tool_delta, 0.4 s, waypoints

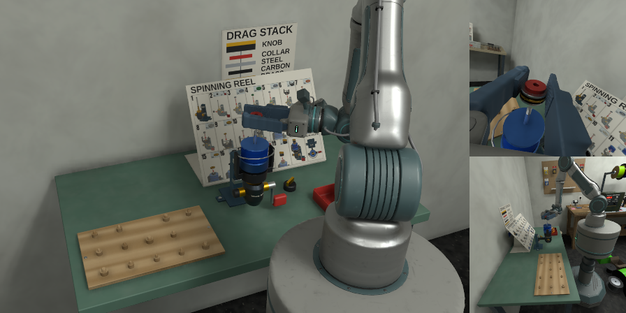R 43 529 1076, -98 0 22, 22 0 98, 34. Base. Camera 836, 1 52 85, 100 -2 0

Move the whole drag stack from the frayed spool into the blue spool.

R490501500500500500495 B500500500
